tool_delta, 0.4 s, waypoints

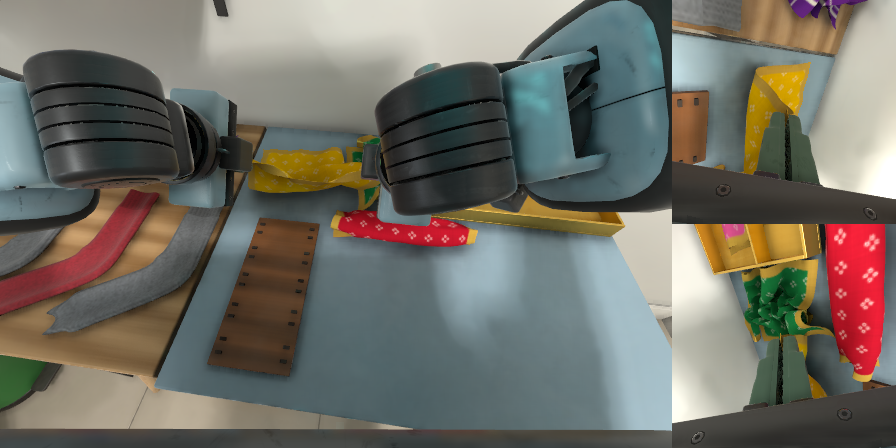R 78 264 273, 7 74 67, -10 67 -74, 2. L -130 266 298, 9 73 67, 9 -68 73, 2. Base. Head 0 54. Camera 373, 0 81 58, 100 0 0

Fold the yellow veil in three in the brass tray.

R508477471506500500498 L491525470495500501498 B500500500
